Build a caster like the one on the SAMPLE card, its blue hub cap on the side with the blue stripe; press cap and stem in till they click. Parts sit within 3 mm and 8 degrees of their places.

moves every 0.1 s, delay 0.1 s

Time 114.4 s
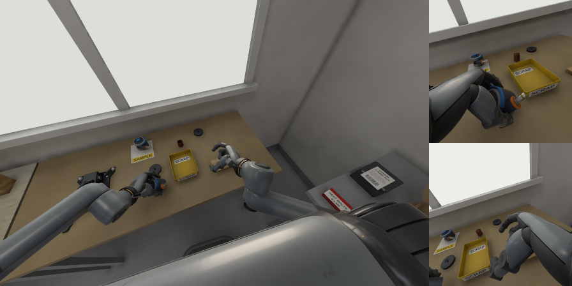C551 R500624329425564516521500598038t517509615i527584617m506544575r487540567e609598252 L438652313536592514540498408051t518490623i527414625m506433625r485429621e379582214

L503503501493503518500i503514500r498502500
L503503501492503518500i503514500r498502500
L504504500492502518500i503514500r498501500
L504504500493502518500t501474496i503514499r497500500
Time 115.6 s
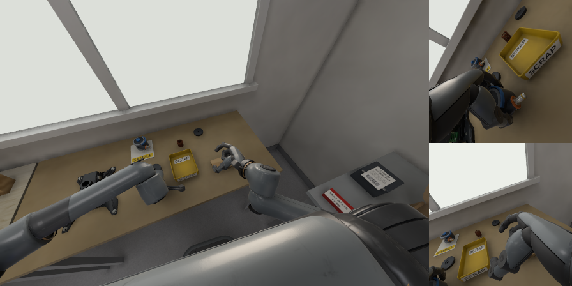C551 R502623328424563517522501598038t517509615i527584617m506544575r487540567e610596249 L439655313479597489533497406051t518490623i527414625m506433625r485429621e384588244

Li503514499r498502500
R501500500 Lt500474496i503514499r498502500
R501500500 Li503513499r498501500
Li503513500r497500500
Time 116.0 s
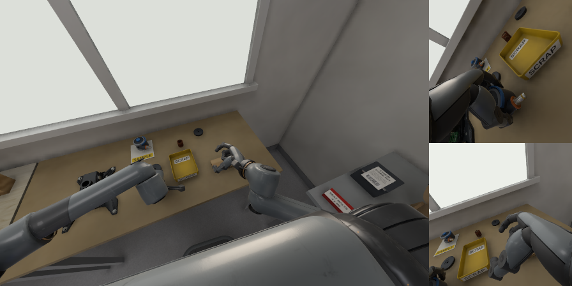C551 R502623328424563517522501598038t517509615i527584617m506544575r487540567e610596249 L439655312479597489533497406051t518490623i527414625m506433625r485429621e384588244

Li503513500r497500500
Li503513499r498501500
Li503514499r498502499
L500501499i503514499r498503499
L500503499499500501500t502474496i503513499r498502499e501498505
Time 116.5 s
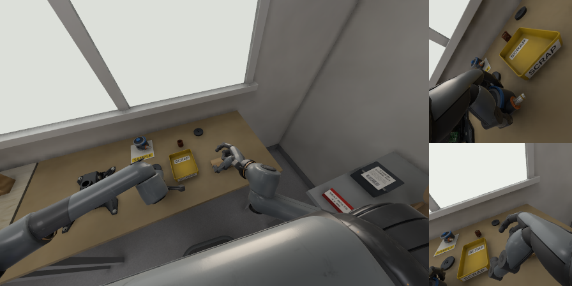C551 R503623328424563517522501598038t517509615i527584617m506544575r487540567e610596249 L439655312479597489533497406051t517490623i527414625m506432625r485429621e384588244

L500504500i503513500r498501500e501497507
L501504501499500501500i503513500r498501500e502499507
L501505500i503514500r498501500e502499505
L500504500i503514499r498502500e501498504
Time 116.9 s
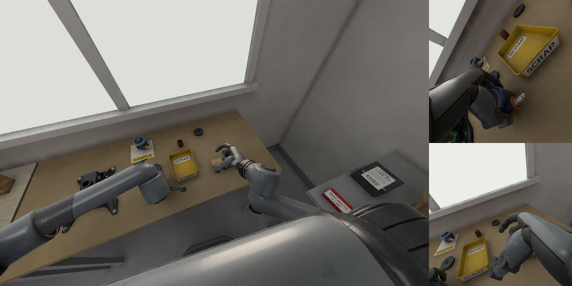C551 R503624328424563517522501598038t517509615i527584617m506544575r487540567e610596249 L439658312477597488533496406051t517490623i527414625m506432625r485429621e385587246

L500504500i503514499r498502500e500498503
L500504499i503514499r498502500e500499503
L500499500i503513500r498501500
Li503513500r498501500
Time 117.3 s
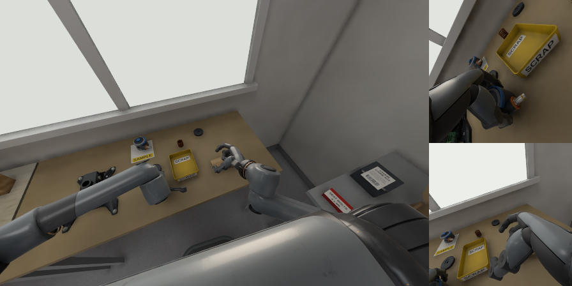C551 R503624328424563517522501598038t517509615i527584617m506544575r487540567e610596249 L439659313477597488533496406050t517490623i527414625m506433625r485429621e385586248

Li503513500r498501500
Li503514499r498501500
Li503514499r498501500
Li503514499r498501500
L500500500t501476497i501512500m500508498r499501500
Lt500489499i501505500m500504499r499500500
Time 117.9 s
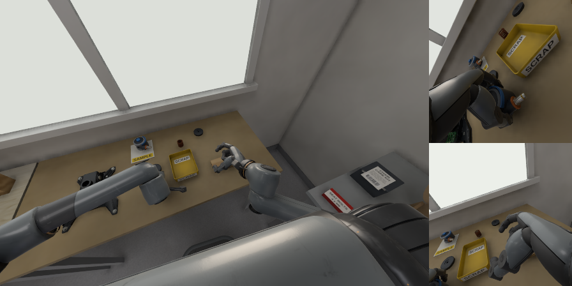C551 R503623328424563517522501598038t517509615i527584617m506544575r487540567e610596249 L439659312477597488533496406051t517490623i527414625m506432625r485429621e385586248

Lt500501500i500499500m500500501
Lt500501500m500499500r500499500
Lt500501500i500498500m500498500r500498500
Lt500501500i500498500m500497500r500497500
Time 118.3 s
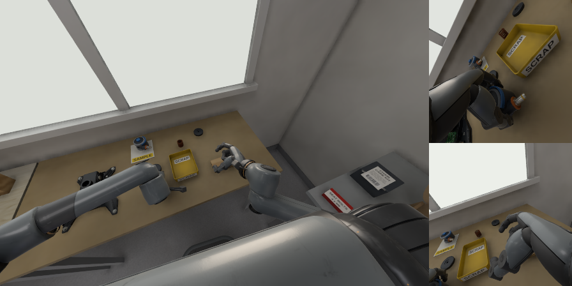C551 R503623328424563517522501598038t517509615i527584617m506544575r487540567e610596249 L439659313477597488533496406054t517493623i527412625m506432625r485428621e385586248

Lt500503500i500496500m500495500r500495500
Lt500508500i501491500m500484500r499486500
Lt500511500i501489500m500472499r498479500
Lt500511500i501489499m500472499r498481500
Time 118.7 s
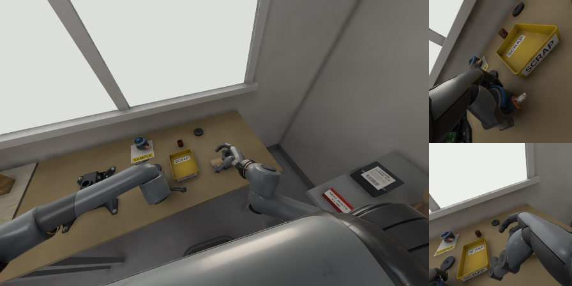C551 R503623328424563517522501598038t517509615i527584617m506544575r487540567e610596249 L439659313477597488533496406063t517496623i528408625m506426625r485422621e385586248

Lt500506500i501492499m500475497r499487499
Li500497500m500493500
Li500501500m500501500
Li500503501m500506501r500499500
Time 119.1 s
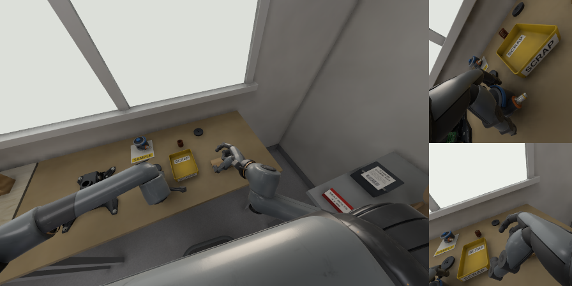C551 R503624328424563517522501598038t517509615i527584617m506544575r487540567e610596249 L439659312477597488533496406094t517506623i529395624m506395623r483402621e385586248

Li500503501
Li500504500
hold
hold
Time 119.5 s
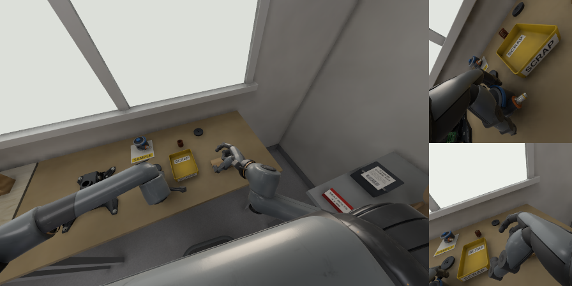C551 R503623328424563517522501598038t517509615i527584617m506544575r487540567e610596249 L439659312477597488533496406089t517506624i528400625m506401624r483401621e385586248

L500499500
L500497500
L500496500
L500497500
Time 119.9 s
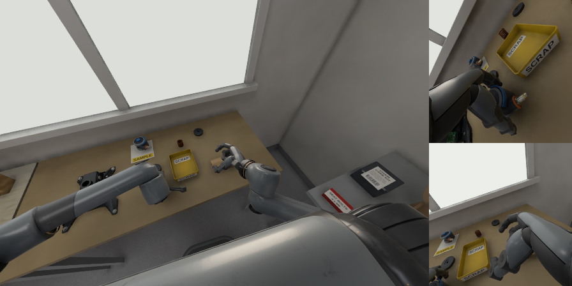C551 R503623328424563517522501598038t517509615i527584617m506544575r487540567e610596249 L439658313478597488533496406088t517506624i528402625m506401624r483401621e384586248

L500497500
L500496500
L500491500
L500486500
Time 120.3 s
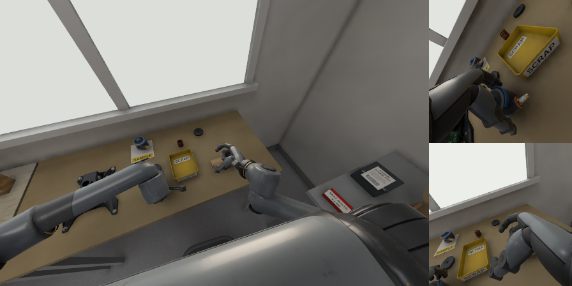C551 R503623328424563517522501598038t517509615i527584617m506544575r487540567e610596249 L439657313478597488533496406088t517506624i528402625m506401624r483401621e384585248

L500481499500500501500
L500477499
L500471500e496491500
L500464500
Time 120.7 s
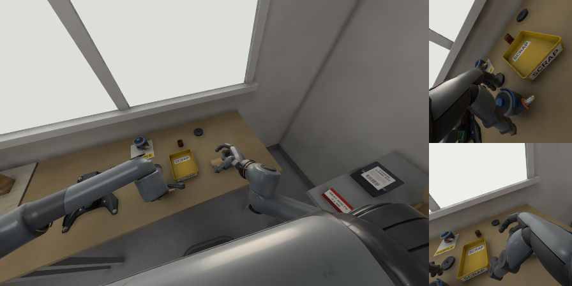C551 R503623328424563517522501598038t517509615i527584617m506544575r487540567e610596249 L439649312477597488533496406088t517506624i528402625m506401624r483401621e383582249

L500466500
L500474500
L500485500
hold
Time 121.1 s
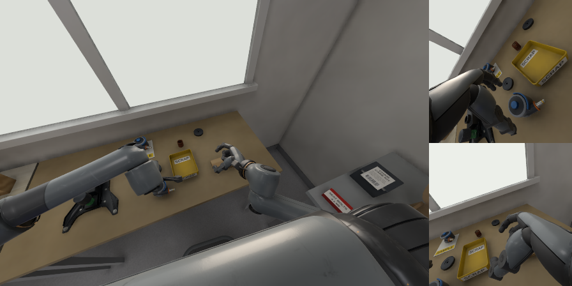C551 R503624328424563517522501598038t517509615i527584617m506544575r487540567e610596249 L439636312477597488533496406088t517506624i528402624m506401624r483401621e381577250

hold
hold
hold
hold
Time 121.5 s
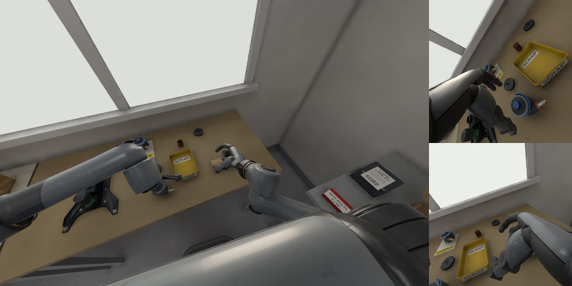C551 R503624328424563517522501598038t517509615i527584617m506544575r487540567e610596249 L439634312477597488533496406088t517506624i528402624m506401624r483401621e381577250

hold
hold
hold
hold
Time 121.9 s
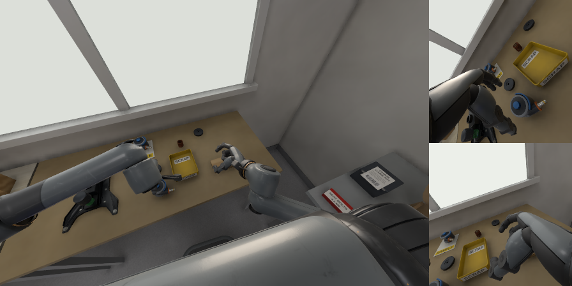C551 R503624328424563517522501598038t517509615i527584617m506544575r487540567e610596249 L439634312477597488533496406088t517506624i528402624m506401624r483401621e381577250

hold
hold
hold
hold
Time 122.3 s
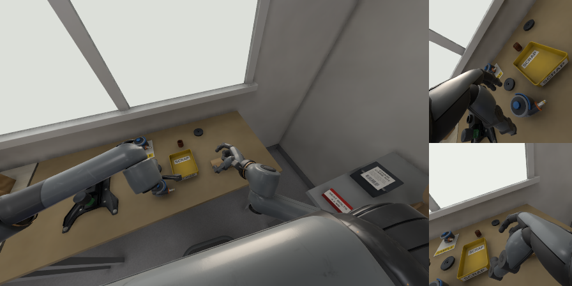C551 R503624328424563517522501598038t517509615i527584617m506544575r487540567e610596249 L439634312477597488533496406088t517506624i528402624m506401624r483401621e381577250

done
